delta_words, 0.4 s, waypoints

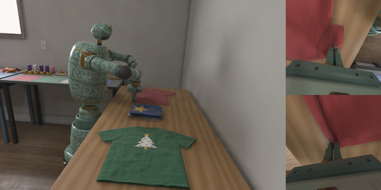R -50 479 1378, -7 100 1, 99 7 -8, 5. L -98 451 1695, -6 100 0, -100 -6 7, 4. Base. Camera 501, 1 30 95, 100 -5 0

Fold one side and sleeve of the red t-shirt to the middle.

R right 11 up 12 tipleft 6 open 1 L right 34 up 34 near 3 tipaway 1 tipleft 5 close 1 B500500500
